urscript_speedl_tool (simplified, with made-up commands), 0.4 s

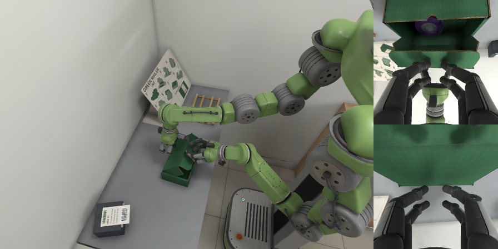R -93 889 601, -9 100 3, -32 0 -95, 26, tips 18 -21 146, 18 21 147, -18 21 147, -18 -21 147. L 14 842 554, -80 48 37, -42 0 -91, 18, tips 18 17 146, 18 -17 147, -18 -17 146, -18 17 147. Base. Camera 1016, -1 77 64, 100 1 0

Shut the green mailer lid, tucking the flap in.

right: speedl(in_tool([0.023, 0.000, 0.033, 0.00, 0.00, 0.00]), a=5)
right: rq_move(201)
right: set_thumb([0.000, 0.000, 0.000])
right: set_index([0.000, 0.000, 0.000])
right: set_middle([0.000, 0.000, 0.000])
right: set_ring([0.000, 0.000, 0.000])
left: speedl(in_tool([0.060, -0.004, -0.005, 0.01, -0.55, 0.00]), a=5)
left: rq_move(216)
left: set_thumb([0.000, 0.000, 0.000])
left: set_index([0.000, 0.000, 0.000])
left: set_middle([0.000, 0.000, 0.000])
left: set_ring([0.000, 0.000, 0.000])
set_base([0.000, 0.000, 0.000])
